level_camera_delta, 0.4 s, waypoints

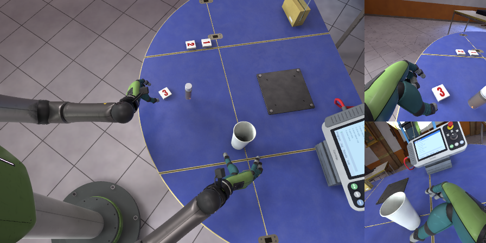R 207 930 261, 13 51 85, 99 0 -15, 96, tips 15 -10 124, 21 104 125, 4 104 125, -13 105 122, -28 103 103. L -122 962 543, 58 76 29, 44 1 -90, 44, tips 15 -6 124, 15 -87 125, 6 -43 75, -10 -40 66, -21 -39 60. Camera 1030, 0 92 40, 100 0 0

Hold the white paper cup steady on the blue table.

R498504510500500499500t500500500i500501499m500500500r500500500l500500500 L507505505500500499499t500500500i500499500m501500500r500500500l500500501
